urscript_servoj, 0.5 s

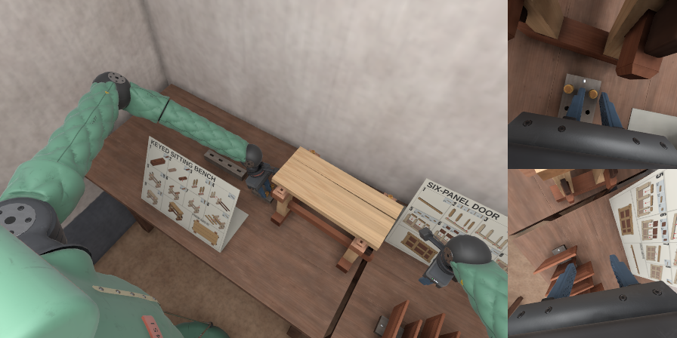R joints 98 60 -115 106 -97 66 137, 763 -388 282, 14 0 -99, 99 1 14, 63. L joints 74 48 -110 99 82 -42 -27, 715 204 54, 7 -34 -94, -98 -19 0, 28. Torso joints 873. Base. Camera 234 -222 1193, 38 40 -83, 71 -70 -1
servoj([1.7104, 1.0536, -2.0057, 1.8468, -1.6953, 1.1485, 2.3848]) # right
rq_move(110) # right
servoj([1.2934, 0.8385, -1.9255, 1.7363, 1.4383, -0.7353, -0.4793]) # left
rq_move(191) # left
set_torso([0.873])
set_base([0.000, 0.000, 0.0000])

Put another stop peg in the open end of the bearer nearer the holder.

servoj([1.2932, 0.8376, -1.9246, 1.7368, 1.4384, -0.7372, -0.4781]) # left
rq_move(255) # left
set_base([0.000, 0.000, 0.0003])
